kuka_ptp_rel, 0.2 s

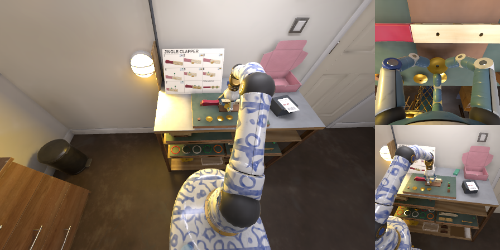R joints 16 52 3 68 -3 60 109, 627 -139 63, -1 0 -100, -51 -86 0, 34, tips 0 -25 133, 21 13 132, -22 12 132. Torso joints 529. Base. Camera 14 147 724, 59 -3 -81, -5 -100 0

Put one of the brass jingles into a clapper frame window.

PTP_REL {A1 0.04, A2 0.12, A3 -0.01, A4 -0.17, A5 0.03, A6 0.08, A7 -0.06}
GRIP(19.2)
